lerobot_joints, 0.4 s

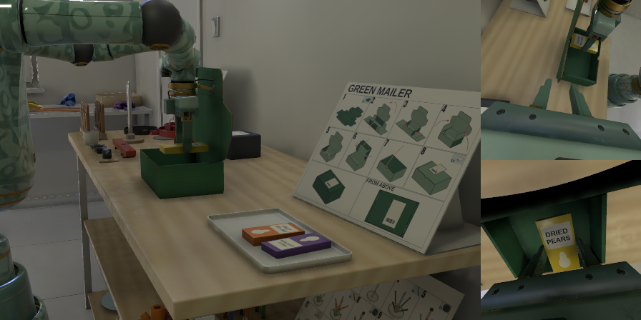R joints 100 12 -104 84 120 -92 99, 502 -21 110, 0 0 -100, 0 -100 0, 55. L joints 85 46 -69 77 142 -95 -31, 574 203 219, 1 -65 -76, -100 -4 2, 35. Torso joints 304. Base. Camera 150 -1299 332, 36 91 -19, 93 -37 0
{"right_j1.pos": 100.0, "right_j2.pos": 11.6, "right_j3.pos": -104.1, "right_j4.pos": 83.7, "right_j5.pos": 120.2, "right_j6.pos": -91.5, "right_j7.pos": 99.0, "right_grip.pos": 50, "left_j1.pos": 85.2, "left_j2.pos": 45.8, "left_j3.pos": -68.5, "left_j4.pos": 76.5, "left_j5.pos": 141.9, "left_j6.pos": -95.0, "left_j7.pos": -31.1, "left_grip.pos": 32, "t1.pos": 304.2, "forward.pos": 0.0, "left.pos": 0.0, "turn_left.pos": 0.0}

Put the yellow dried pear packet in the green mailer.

{"right_j1.pos": 92.3, "right_j2.pos": 0.7, "right_j3.pos": -105.1, "right_j4.pos": 70.5, "right_j5.pos": 114.2, "right_j6.pos": -87.3, "right_j7.pos": 96.5, "right_grip.pos": 41, "left_j1.pos": 85.2, "left_j2.pos": 45.8, "left_j3.pos": -68.5, "left_j4.pos": 76.6, "left_j5.pos": 141.9, "left_j6.pos": -95.0, "left_j7.pos": -31.0, "left_grip.pos": 32, "t1.pos": 304.2, "forward.pos": 0.0, "left.pos": 0.1, "turn_left.pos": 0.0}
